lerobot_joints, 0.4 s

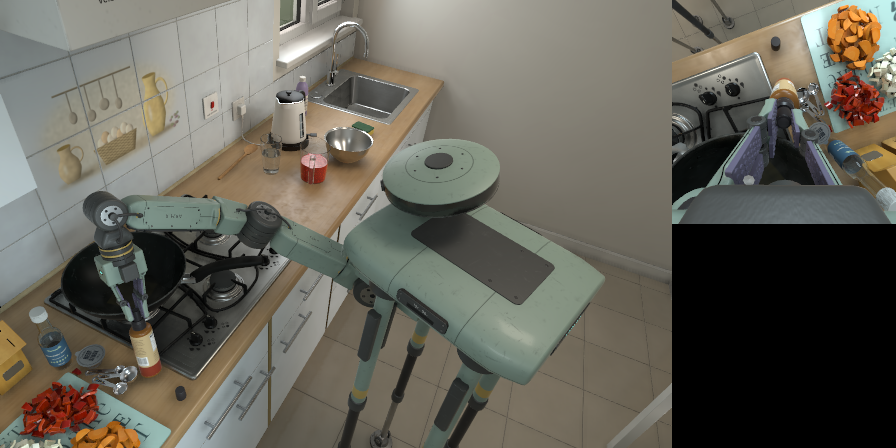R joints -37 117 -84 41 -60 111 88, 475 555 1101, -26 7 -96, 0 100 7, 16. Torso joints 604. Base. Camera -252 750 1934, 50 -59 -63, -70 -71 10
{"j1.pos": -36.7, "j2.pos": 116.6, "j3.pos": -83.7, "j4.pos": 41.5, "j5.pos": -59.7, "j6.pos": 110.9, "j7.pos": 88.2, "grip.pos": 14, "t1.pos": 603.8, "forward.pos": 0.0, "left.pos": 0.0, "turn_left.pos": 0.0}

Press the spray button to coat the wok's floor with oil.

{"j1.pos": -39.7, "j2.pos": 118.1, "j3.pos": -82.7, "j4.pos": 46.7, "j5.pos": -66.2, "j6.pos": 112.0, "j7.pos": 53.2, "grip.pos": 7, "t1.pos": 604.0, "forward.pos": 0.1, "left.pos": -0.1, "turn_left.pos": 0.0}
